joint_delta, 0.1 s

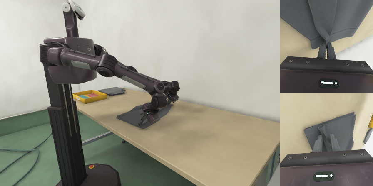R joints 79 -4 -132 34 -62 69 76, 484 -13 37, -56 40 -72, -62 37 69, 22. L joints 52 11 -37 25 28 -94 33, 605 404 32, -26 59 -77, -71 43 56, 5. Torso joints 765. Base. Camera 743 -947 455, -27 93 -24, 96 26 -5

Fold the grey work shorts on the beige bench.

R498483450466532552515500 L500500499499499500500495 B500500500
